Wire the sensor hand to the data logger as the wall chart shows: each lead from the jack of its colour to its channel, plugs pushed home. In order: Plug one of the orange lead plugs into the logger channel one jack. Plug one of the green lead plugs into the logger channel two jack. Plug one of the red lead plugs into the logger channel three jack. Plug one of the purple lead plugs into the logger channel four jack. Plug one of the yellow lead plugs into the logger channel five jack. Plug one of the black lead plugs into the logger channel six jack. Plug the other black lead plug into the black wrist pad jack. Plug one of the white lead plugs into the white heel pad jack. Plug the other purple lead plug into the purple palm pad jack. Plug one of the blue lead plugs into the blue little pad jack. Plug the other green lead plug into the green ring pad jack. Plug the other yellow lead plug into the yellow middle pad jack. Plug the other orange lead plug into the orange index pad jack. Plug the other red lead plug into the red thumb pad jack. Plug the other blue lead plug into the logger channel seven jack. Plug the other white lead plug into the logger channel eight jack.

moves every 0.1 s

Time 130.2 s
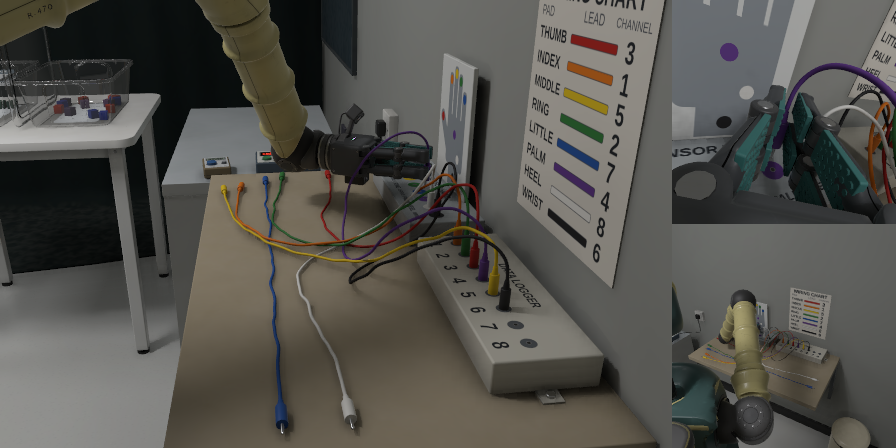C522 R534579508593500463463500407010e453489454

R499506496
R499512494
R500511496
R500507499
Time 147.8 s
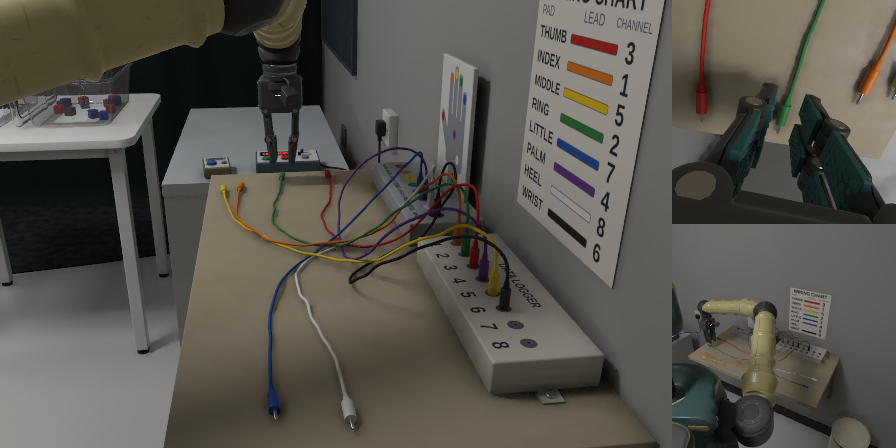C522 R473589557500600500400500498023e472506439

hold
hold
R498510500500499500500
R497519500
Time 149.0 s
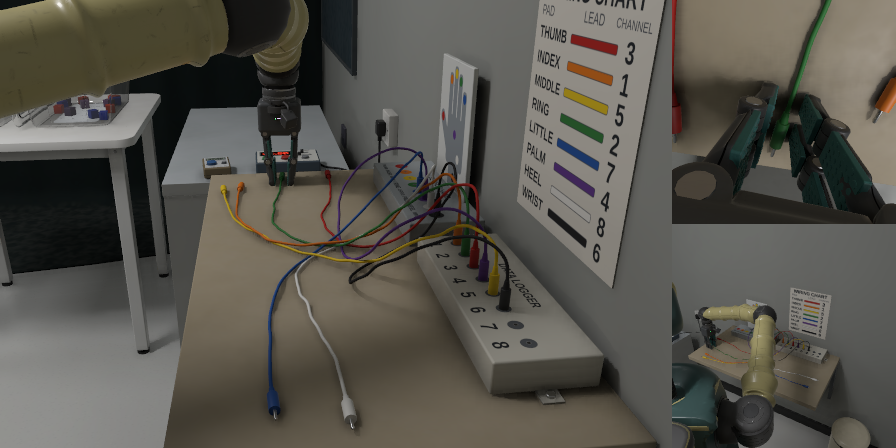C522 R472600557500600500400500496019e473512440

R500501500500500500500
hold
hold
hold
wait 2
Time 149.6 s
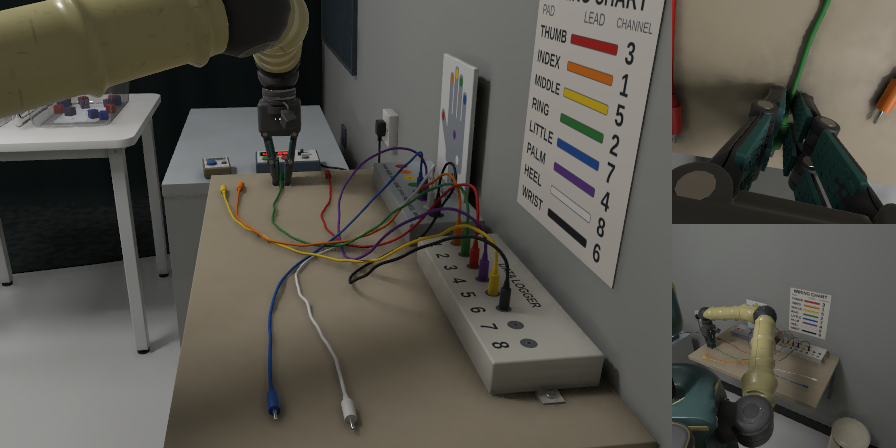C522 R472600557500600500400500496010e473512440

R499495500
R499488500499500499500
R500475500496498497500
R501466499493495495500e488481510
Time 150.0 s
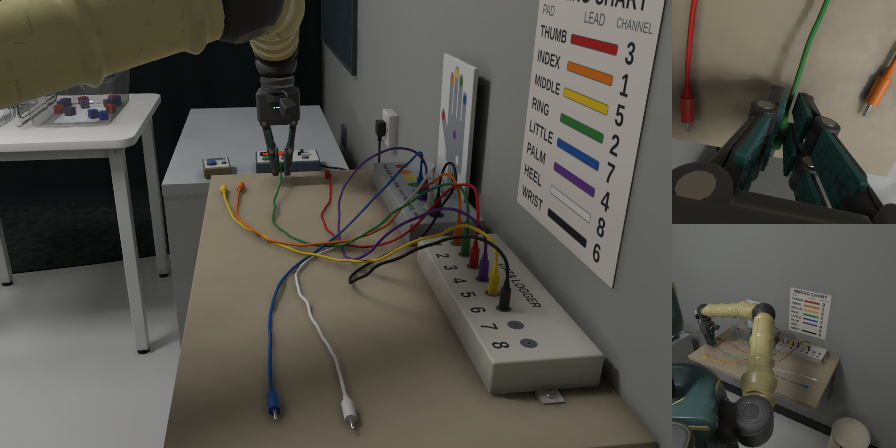C522 R472593557503600497400503494011e471508441

R503463498490493493500
R508468495487492491500
R516477492486491490500
R521488489485491490500
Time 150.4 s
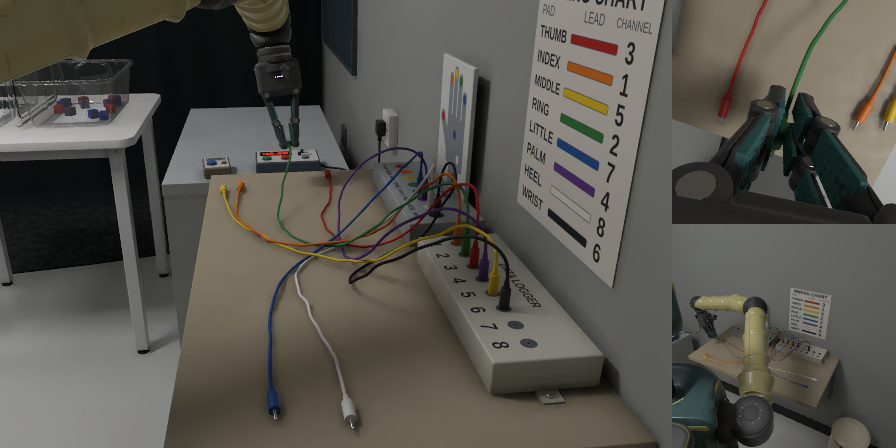C522 R477581554517597480403513480010e464499447

R524495487485491490500e487498514
R526496487485491490500e489500512
R526496486485490490500e489498511
R526495486486490489500e490496510
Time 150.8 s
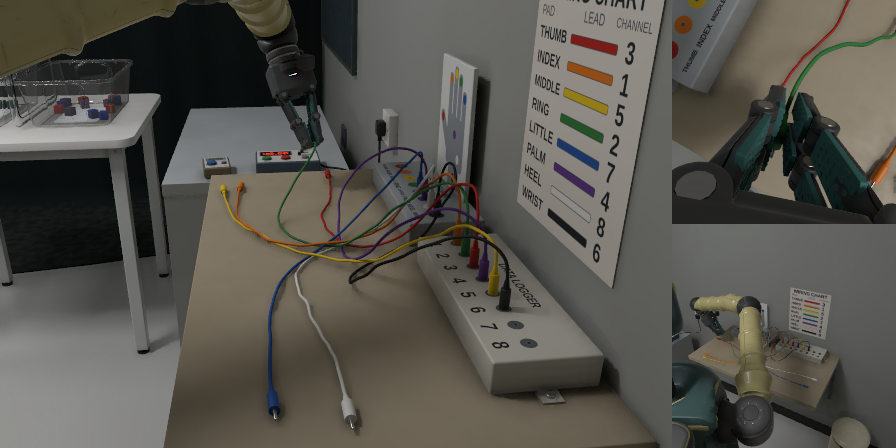C522 R488580548534587464409520463010e459498452

R526496486486490489500
R527495486486491489500
R526496487486491490500
R525496487485490490500
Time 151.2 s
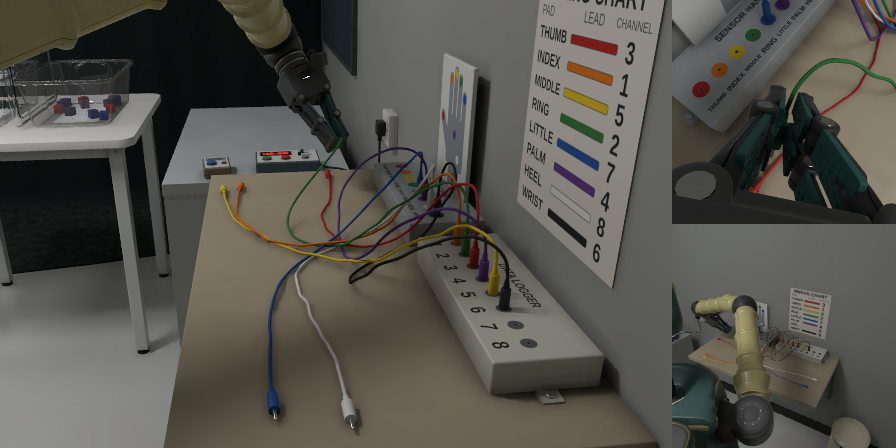C522 R500578542552572453419524447010e455497456

R526496486485490490500e495500505
R525496486486491490500e497500503
R526496486486491490500e496499503
R526495487486490489500e495497503
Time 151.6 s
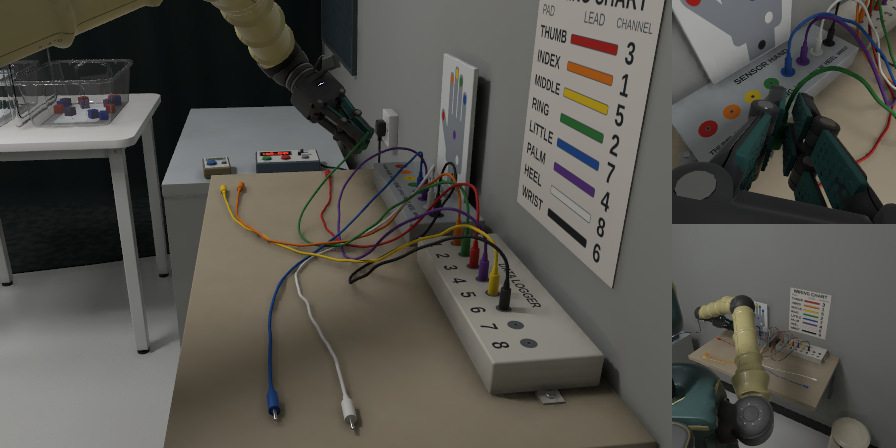C522 R511576536568552449431522431010e453496457

R525495487486490489500e496496502
R525495487486490490500e497496502
R526496487485490490500e498498501
R525497487486491490500e498499501
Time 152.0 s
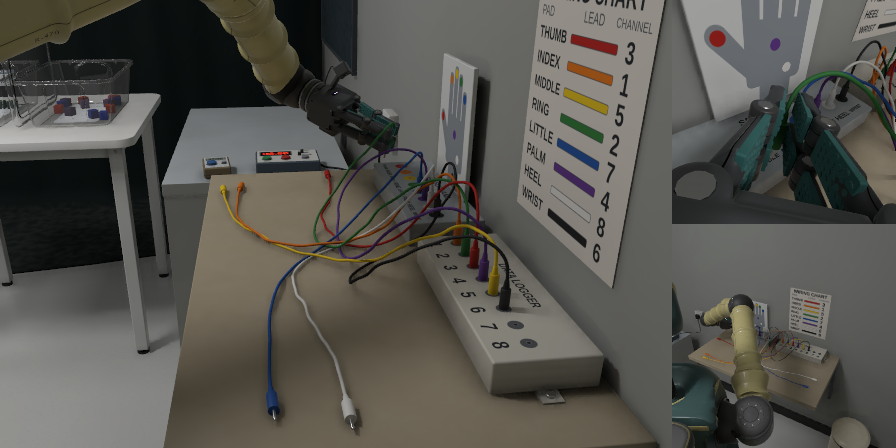C522 R522574531582530451445516418010e452495458

R524497488486491490500e498499501
R522499489486490490500e499500501
R517506492486490491500
R511514494487491492500
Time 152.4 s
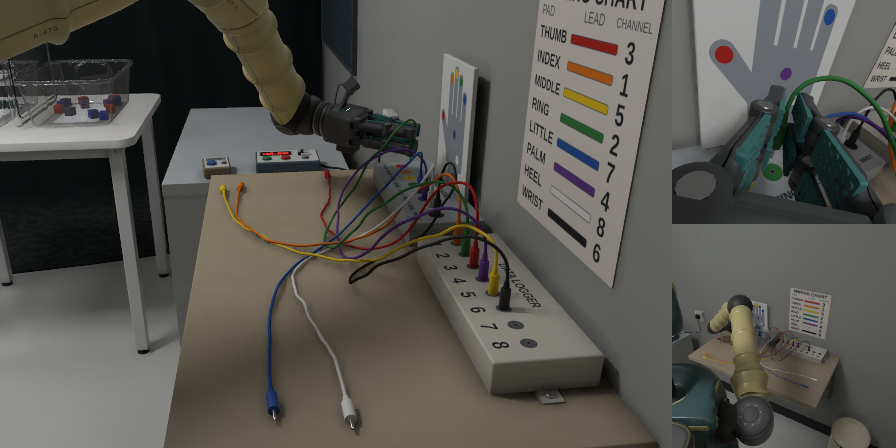C522 R531575527591508459458505409010e451495459

R505516497490494493500
R501513500494496495500
R499507501
hold
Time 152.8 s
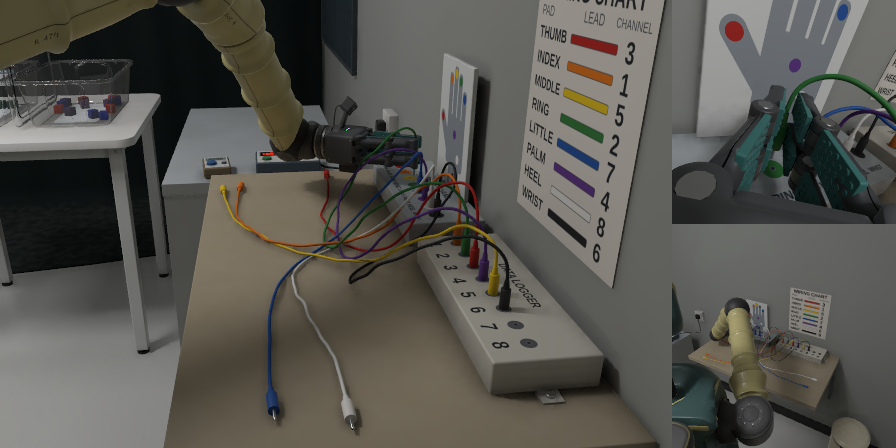C522 R532580527593500463463500407010e449499462

hold
hold
hold
hold
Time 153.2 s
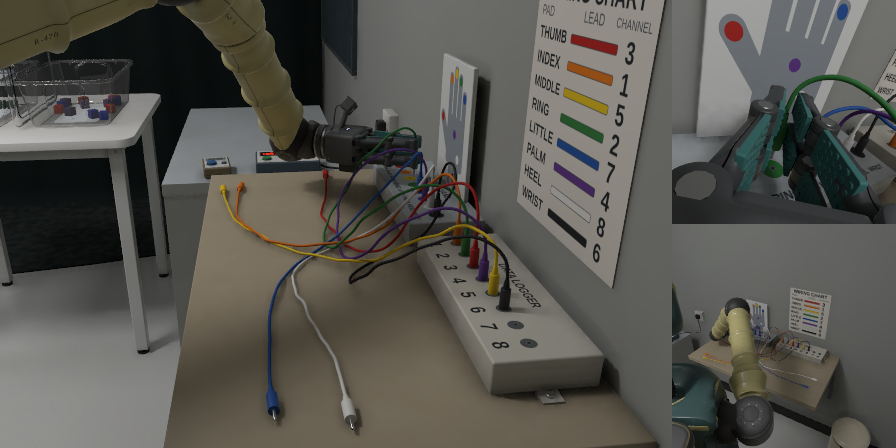C522 R532580527593500463463500407010e449499462

R501505496
R502510494
R501510496
R500508498e503506500
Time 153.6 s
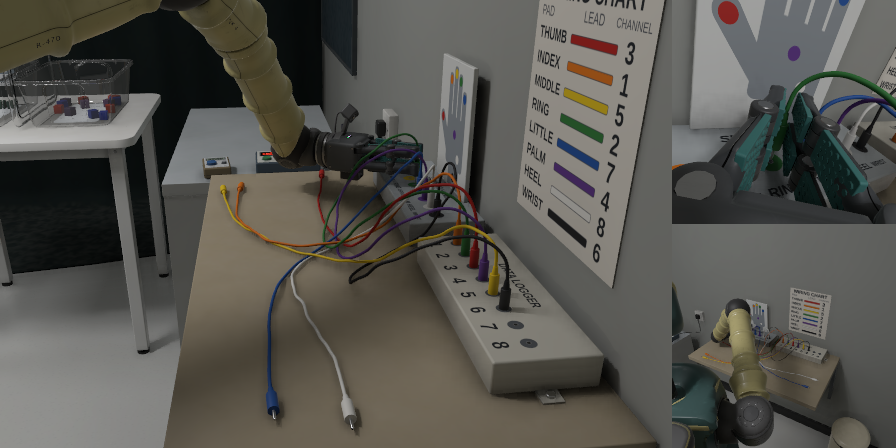C522 R532583525593500463463500407010e450501462

R499507499e503506500
R500507500e502506500
R500509500e501507501
R500510500e502508501
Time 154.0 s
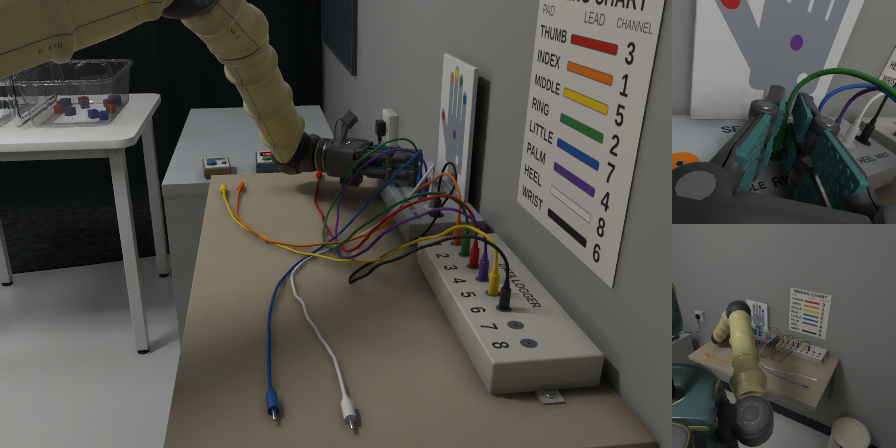C522 R532586525593499463463500407010e451503462

R500511500
R500512500
R501511500
R501508499
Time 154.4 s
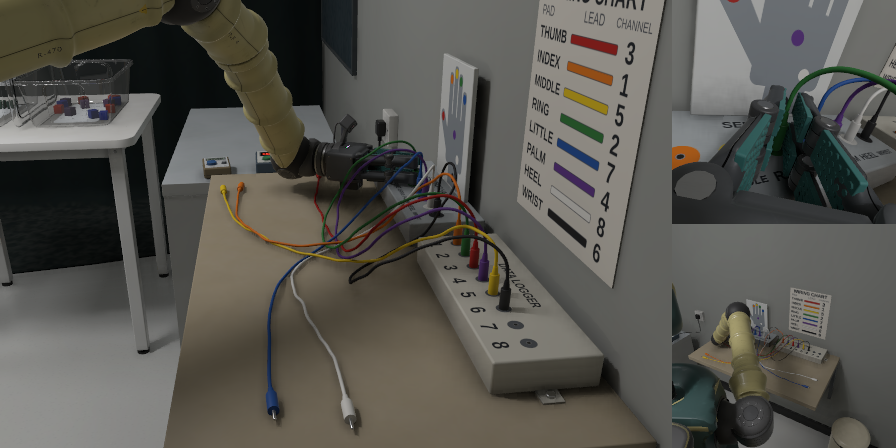C522 R532587525593498463463501407010e451505463

R501504499
R501500499
R501499499
hold
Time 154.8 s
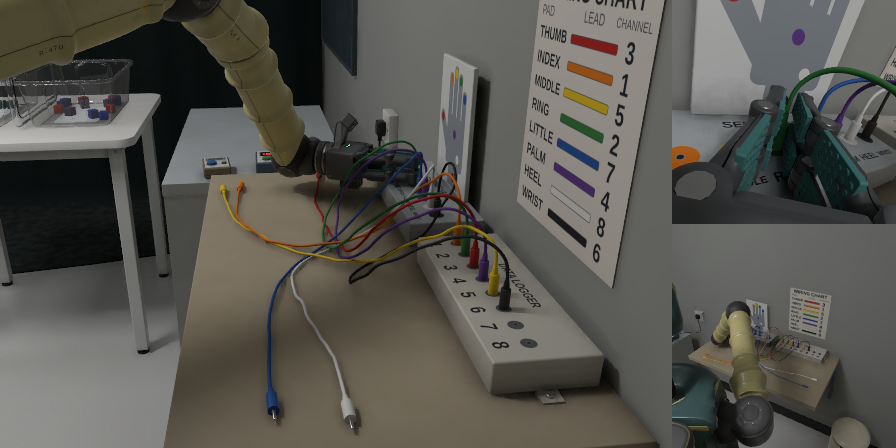C522 R532587525593500463463500407010e451504462

hold
R500499500500500500514
R500499500499500500513
hold
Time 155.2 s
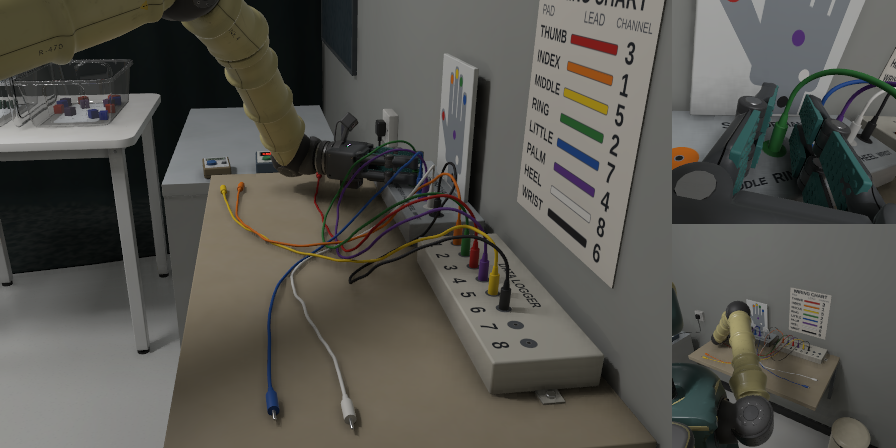C522 R532587525593500463463500407023e451504462

R500500500500500500500
hold
hold
R494498502
R487494506502500501500
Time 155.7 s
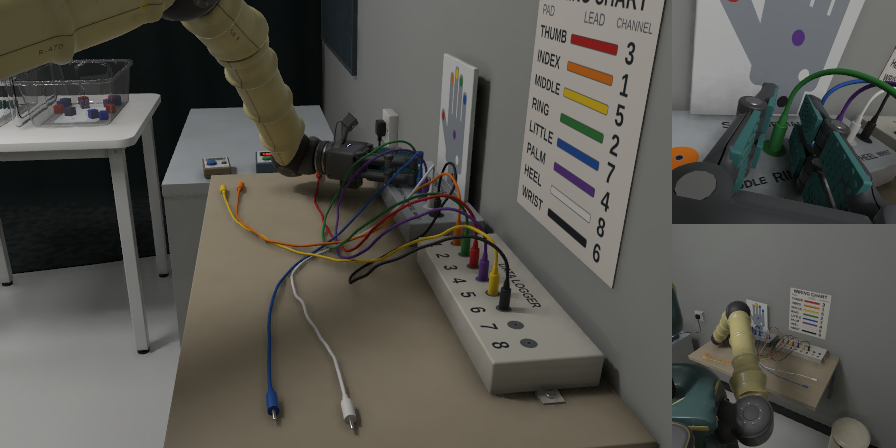C522 R531587525593500463463500407023e450504463

R478487511505501503500e495487500
R472481514508503505500e495482497
R470482512512504507500e497480495
R470486510514504509500e500479491
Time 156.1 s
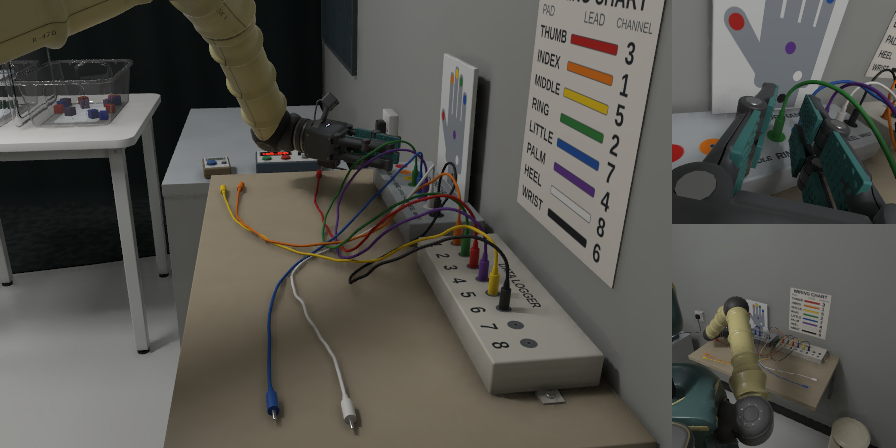C522 R520580530591511461460508409023e448496462

R470493506515504510500e504482488
R469499503516504510500e506485487
R469502502515505510500e507487486
R469502502515505511500e508488486
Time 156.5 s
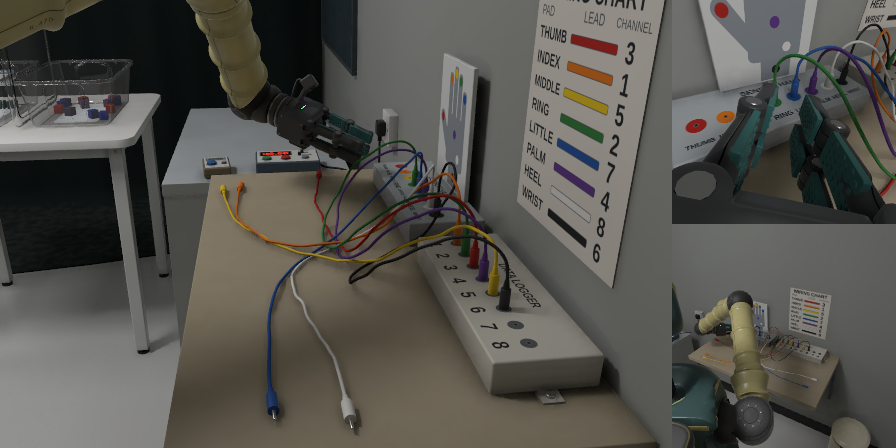C522 R507579532586533461453522415023e450489456

R468502503514505512500e509490485
R468501502514505512500e511492484
R469502502514505512500
R469502502513506513500
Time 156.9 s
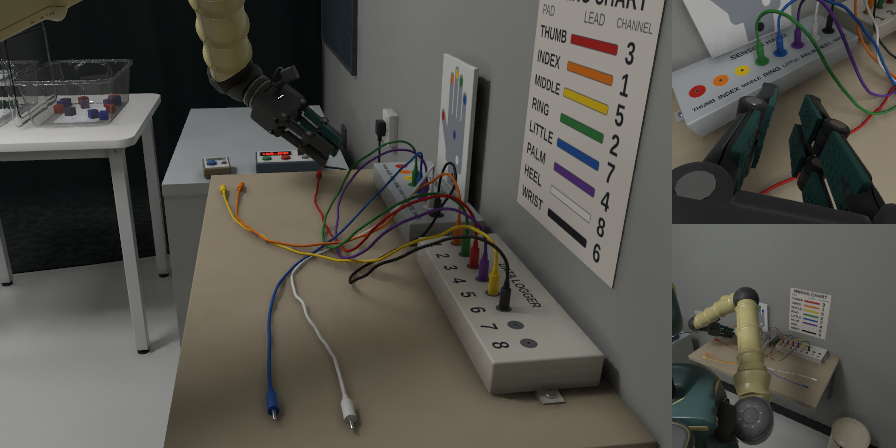C522 R493579533576555465443530424023e454485450

R468502502512507513500
R468502502513507514500e514499484
R469502503513507514500e516502483
R470502502512507513500e515503484
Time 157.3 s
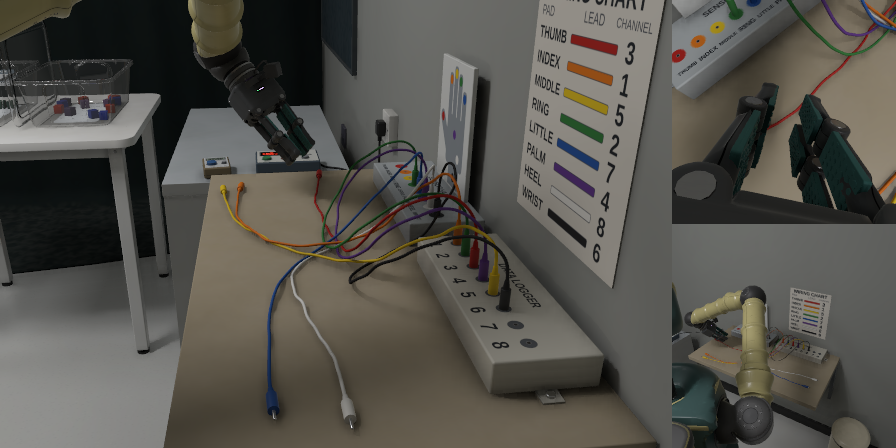C522 R479580534560575470430530435023e460484444

R469502502511507513500e513504485
R469502502511508514500e513505486
R470502502510509514500e514507485
R470502502510509514500
